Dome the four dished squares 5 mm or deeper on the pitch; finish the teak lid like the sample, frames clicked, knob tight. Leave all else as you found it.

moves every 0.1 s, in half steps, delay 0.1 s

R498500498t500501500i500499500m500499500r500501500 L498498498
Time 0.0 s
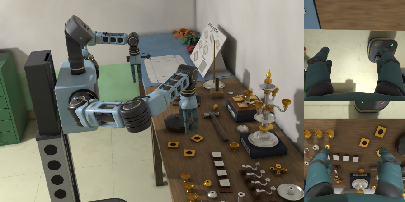C526 R529689576500600500487500599112t519434631i519566631m481566631r481434631e480645518 L468702745500600500513500401112t519566631i519434631m481434631r481566631e391642739

R501502494500502500500t500512500i500488500m500488500r500512500
R506508487500506500500
R513514480500512500500t500511500i500489500m500489500r500511500
R518520470500518500500t500511499i500490499m500490499r500510499
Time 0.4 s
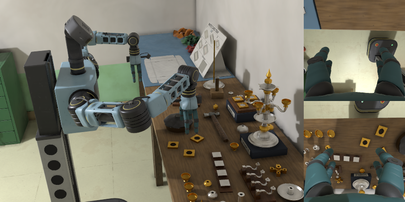C526 R529690575500600500489500599094t519445631i519556632m481556632r481444632e480646518 L468702745500600500513500401112t519566631i519434631m481434631r481566631e391642739

R523524463500522500500t500511500i500489500m500489500r500510500
R529530456500524500500t500511500i500489500m500489500r500511500
R531532452500528498500t500512500i500489500m500489500r500511500
R533536450500530498500t500511500i500489500m500489500r500511500
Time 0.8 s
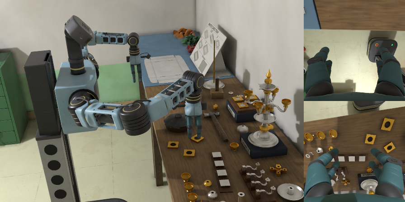C526 R534694569499600500501500600070t519458631i519544631m481544631r481456631e479647517 L468702745500600500513500401112t519566631i519434631m481434631r481566631e391642739

R536538448500532498500t500512500i500489500m500489500r500511500
R536538447500532500500t500511500i500488500m500488500r500511500
R536536447500530500500t500505500i500489500m500489500r500511500
R536536447500530500500t500504500i500495500m500495500r500505500
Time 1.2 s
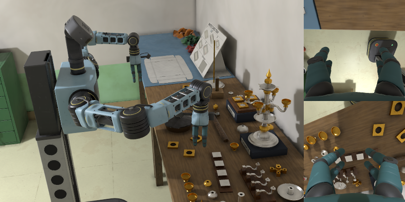C526 R540700561500600500520500598043t519472631i519531632m481531632r481468632e478650516 L468702744500600500513500401112t519566631i519434631m481434631r481566631e391642739

R536536448498530498500i500498499m500498499
R536538448498532498500t500507499i500492498m500492498r500508498
R536538447498532498500t500501500i500498500m500498500r500503500
R536536447500532498500
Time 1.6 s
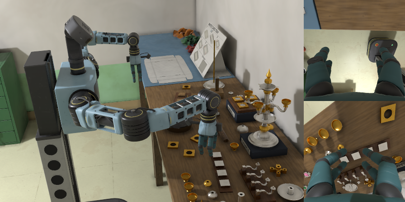C526 R547707552500600500537500593032t519477631i519525631m481525631r481475631e479653516 L468702744500600500513500401112t519566631i519434631m481434631r481566631e391642739

R536536447500532498500r500499500
R534536448500530500500i500501500m500501500r500499500
R533536450500530500500t500499500
R531534452498528500500
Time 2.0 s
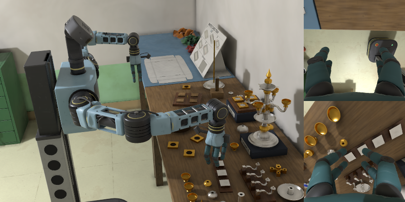C526 R553713543499600500554500584034t519475631i519525631m481525631r481475631e480655517 L468702744500600500513500401112t519566631i519434631m481434631r481566631e391642739

R528530458498526498500
R525526463498522498500
R518520470500518498500
R514514476500514498500
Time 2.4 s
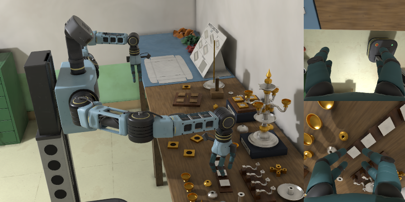C526 R558719536500600500566500575035t519474631i519526631m481526631r481475631e483658521 L468702744500600500513500401112t519566631i519434631m481434631r481566631e391642739

R508508485
hold
R501502496
hold
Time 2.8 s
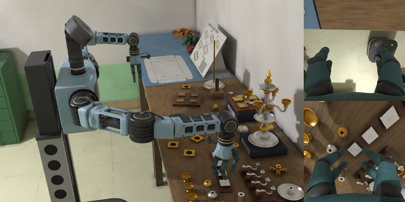C526 R560720534500600500569500572035t519474631i519526631m481526631r481475631e484659522 L468702744500600500513500401112t519566631i519434631m481434631r481566631e391642739

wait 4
R496498499
hold
hold
hold
R498512500500502500500
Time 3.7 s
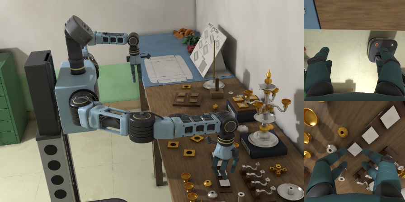C526 R560720534500600500569500572035t519474631i519526631m481526631r481475631e484659522 L468702744500600500513500401112t519566631i519434631m481434631r481566631e391642739

R498528502
R498544502500502502500
R498552502500502502500
R498548502
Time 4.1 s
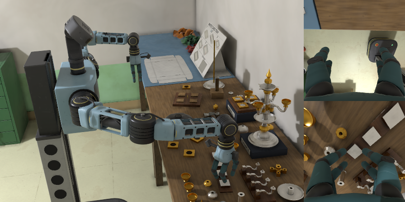C526 R560725534500600500570500571035t519474631i519526631m481526631r481475631e484661522 L468702744500600500513500401112t519566631i519434631m481434631r481566631e391642739

R498538500
R498522500
hold
hold
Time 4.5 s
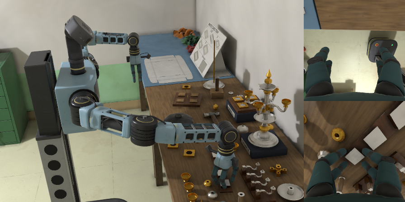C526 R560731534499600500570501571035t519474631i519526631m481526631r481475631e485664524 L468702744500600500513500401112t519566631i519434631m481434631r481566631e391642739

hold
Rt500505500i500495500m500495500r500505500
hold
Rt500505500i500495500m500495500r500505500
Rt500506500i500495500m500495500r500505500
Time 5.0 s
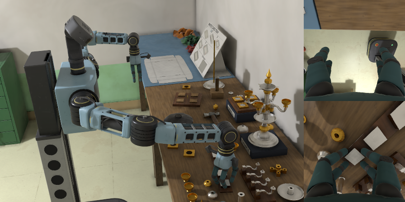C526 R560732534499600500570501571027t519478631i519522631m481522631r481478631e485664524 L468702744500600500513500401112t519566631i519434631m481434631r481566631e391642739

Rt500505500i500495500m500495500r500505500
Rt500506500i500495500m500495500r500505500
Rt500506500i500495500m500495500r500505500
Rt500506500i500495500m500495500r500505500
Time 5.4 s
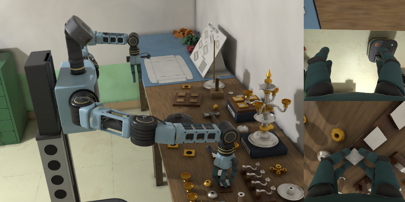C526 R560732534499600500570501571015t519485631i519516631m481517631r481484631e485664524 L468702744500600500513500401112t519566631i519434631m481434631r481566631e391642739

Rt500506500i500495500m500495500r500505500
Rt500506500i500495500m500495500r500505500
Rt500506500i500495500m500495500r500505500
Rt500505500i500495500m500494500r500506500
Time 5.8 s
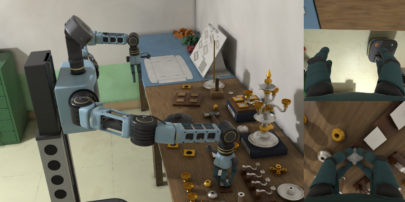C526 R560731534499600500570500571004t519491632i519511631m481512631r481488631e485664524 L467702744500600500513500401112t519566631i519434631m481434631r481566631e391642739

Rt500502499i500499500m500499500r500506500
Rt500504498i500496498m500495498r500504498
Rt500508496i500491495m500490495r500509495
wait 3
R498496500
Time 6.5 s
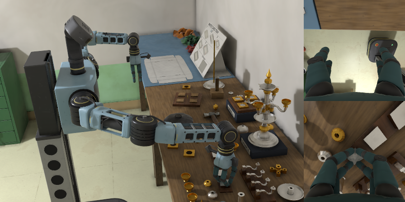C526 R560731534499600500570501571002t519493631i519511631m481512631r481490631e485664524 L468702744500600500513500401112t519566631i519434631m481434631r481566631e391642739

R498488500
R498474500
R498464500
R496470499
hold
